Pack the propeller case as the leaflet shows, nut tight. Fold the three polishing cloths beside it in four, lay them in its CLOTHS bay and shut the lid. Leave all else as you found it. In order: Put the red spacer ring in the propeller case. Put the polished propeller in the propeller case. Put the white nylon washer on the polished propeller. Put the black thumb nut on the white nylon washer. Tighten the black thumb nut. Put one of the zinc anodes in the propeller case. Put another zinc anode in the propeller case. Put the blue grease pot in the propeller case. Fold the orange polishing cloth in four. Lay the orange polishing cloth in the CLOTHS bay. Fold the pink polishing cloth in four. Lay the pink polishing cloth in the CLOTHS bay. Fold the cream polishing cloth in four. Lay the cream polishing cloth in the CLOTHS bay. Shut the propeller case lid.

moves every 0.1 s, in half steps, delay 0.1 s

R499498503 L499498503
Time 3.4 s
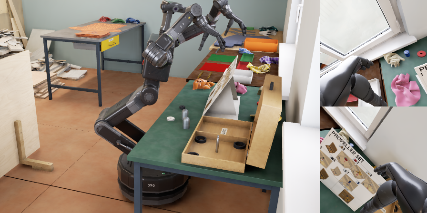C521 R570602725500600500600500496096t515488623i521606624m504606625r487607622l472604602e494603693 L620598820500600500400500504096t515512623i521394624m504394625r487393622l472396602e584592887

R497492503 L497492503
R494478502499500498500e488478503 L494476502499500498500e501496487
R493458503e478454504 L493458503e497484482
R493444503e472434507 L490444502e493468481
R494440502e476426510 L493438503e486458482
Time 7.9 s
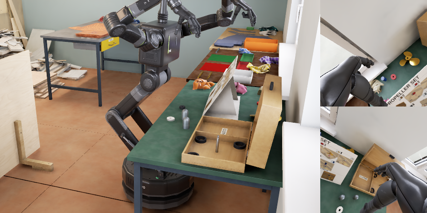C521 R534577693500600500591500458096t515488623i521606624m504606625r487607622l472604602e445568700 L617573762500600501409500542096t515512623i524395624m506394625r490460570l478461565e603573833

L509506505500506500500t500493501i500510501m500507500e505502513
L517518506500514500500t500489501i500513501m500512500l500500498e512504525
L532530509500524500500t500492501i500505500m500512500r500500499e519508542
L540540510500530500500t500494500i500504500m500505500e521510554
L545546510498534501500t500497500i500501500e522514556
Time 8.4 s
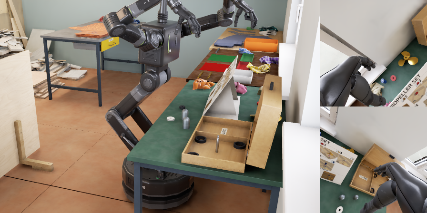C521 R534577693500600500591500458096t515488623i521606624m504606625r487607622l472604602e445568700 L621577762500600501415500553081t515502624i524406626m506406625r490460566l479461560e605574838

L545544510498536501500t500483501i499508501m500506500r500500498l500500499
L544546508498536501500t500497500i500501500m500503500r499500500l501500500
L544546508498536501500t500486500i500506500m500507500r500500499l500500499
L544546508498536501500t500506499i500498499m500499500r500500501l500500501
L545544510500534500500
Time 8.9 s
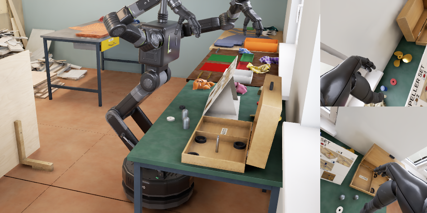C521 R534577693500600500591500458096t515488623i521606624m504606625r487607622l472604602e445568700 L632589764500600500435500576063t515490625i524412626m506411625r490460566l479461559e611582848

L546544512500534500500
L545546510499534498500
L542548509497534499500
L542550507498534501500
L538556502498532501500
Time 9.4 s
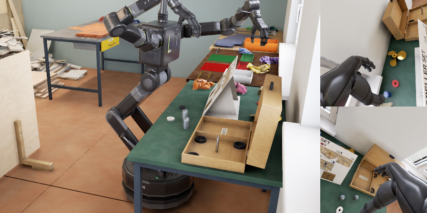C521 R534577693500600500591500458096t515488623i521606624m504606625r487607622l472604602e445568700 L643601766500600500461500592073t515497624i523409625m506409625r490460566l478461560e613592852

L533564496500528500500
L526574490500524500500
L519582484500520500500
L516590481499518498500e497540488
L515592479499518498500
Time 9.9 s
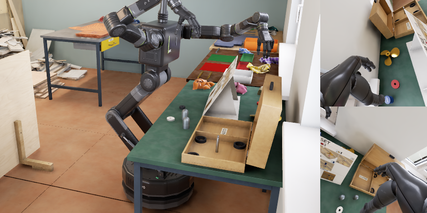C521 R534577693500600500591500458096t515488623i521606624m504606625r487607622l472604602e445569700 L650617764499600500480500598073t515498624i523409625m506409625r490460566l478461560e613601849

L515592479500518500500
L513592478500516500500
L512586480499514498500
L512578480497514499500
L509560486498512501500
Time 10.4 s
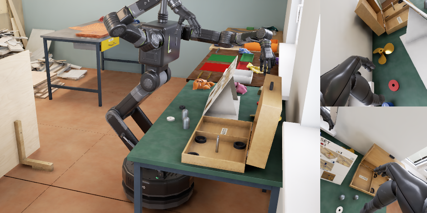C521 R534577693500600500591500458096t515488623i521606624m504606625r487607622l472604602e445568700 L654641758500600500495500600073t515498624i523409625m506409625r490460566l478461560e611610842

L506546489500508500500
L503526497
L500508500499502498500
hold
hold
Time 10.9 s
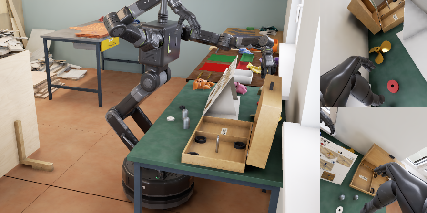C521 R534577693500600500591500458096t515488623i521606624m504606625r487607622l472604602e445568700 L655651755500600500502500600073t515498624i523409625m506409625r490460566l478461560e609614837

hold
hold
hold
L500496504
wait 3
L498512501
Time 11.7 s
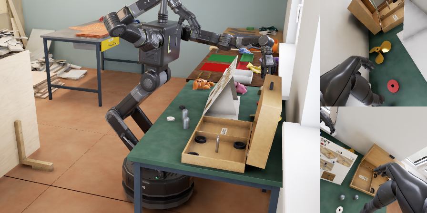C521 R534577693500600500591500458096t515488623i521606624m504606625r487607622l472604602e445568700 L655651755500600500502500600073t515498624i523409625m506409625r490460566l478461560e609614837

L500528500
L499550498
L501562497
L501568497
L499568498500500500500
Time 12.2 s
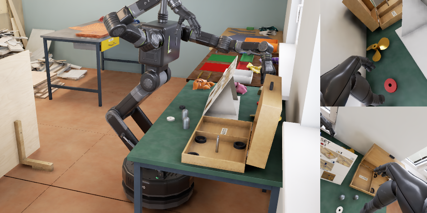C521 R534577693500600500591500458096t515488623i521606624m504606625r487607622l472604602e445568700 L656661754500600500502500600073t515498624i523409625m506409625r490460566l478461560e608618836

L500568500
L499568503
L499562503
L499556503
L498542501
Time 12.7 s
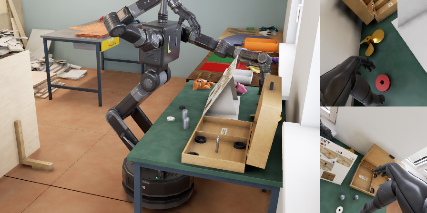C521 R534577693500600500591500458096t515488623i521606624m504606625r487607622l472604602e445568700 L656678754500600500502500600073t515498624i523409625m506409625r490460566l478461560e604624832

L498532501
L501516502
hold
hold
hold
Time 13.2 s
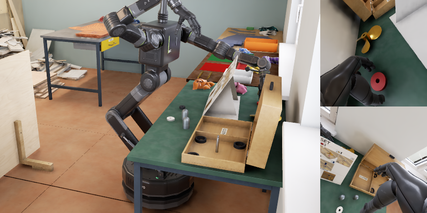C521 R534577693500600500591500458096t515488623i521606624m504606625r487607622l472604602e445568700 L655685754500600500502500600073t515498624i523409625m506409625r490460566l478461560e602626829

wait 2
L499498503
L499500503
L499504503
L501506502
L501506502
L501504502
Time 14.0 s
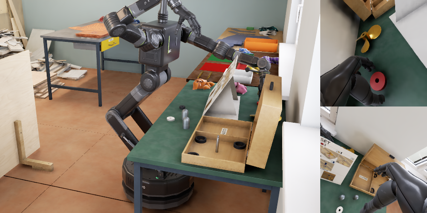C521 R534577693500600500591500458096t515488623i521606624m504606625r487607622l472604602e445568700 L656686754500600500502500600073t515498624i523409625m506409625r490460566l478461560e602626828

L499504503
L499506503
L499506503
L498506501
L500504500
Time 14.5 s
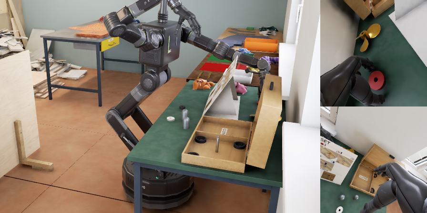C521 R534577693500600500591500458096t515488623i521606624m504606625r487607622l472604602e445568700 L656687754500600500502500600073t515498624i523409625m506409625r490460566l478461560e601626827

L501506502
L500506504502500499500
L499498503500500500500m500499500
hold
hold
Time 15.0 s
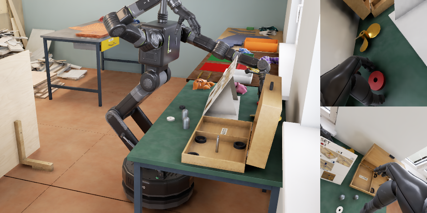C521 R534577693500600500591500458096t515488623i521606624m504606625r487607622l472604602e445568700 L656688754500600499502501600073t515498624i523409625m506409625r490460566l478461560e601625826

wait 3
Lt500497500i500502500m500501500
L499498503502498499500t500493500i500506500m500505500
hold
Lt500494500i500506500m500505500
Lt500495500i500505500m500505500
